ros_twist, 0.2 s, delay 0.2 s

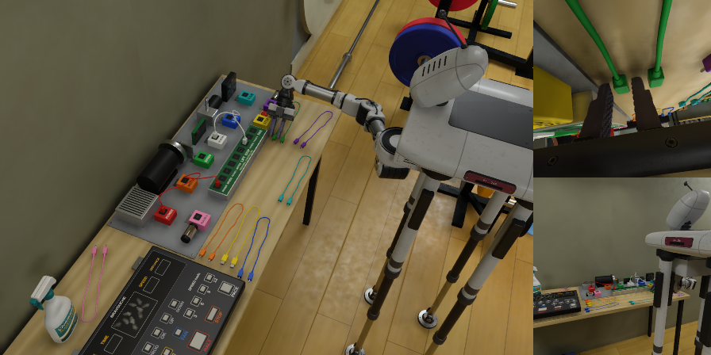R 743 -211 869, -4 71 -71, -100 -5 0, 22. Base. Camera 209 1309 2415, 23 -62 -75, -92 -39 4

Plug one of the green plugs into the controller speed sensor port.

twist: {linear: {x: 0.000, y: 0.000, z: 0.000}, angular: {x: 0.00, y: 0.00, z: 0.00}}
gripper: {position: 0.000}
cmd_vel: {linear: {x: 0.000, y: 0.000}, angular: {z: 0.00}}
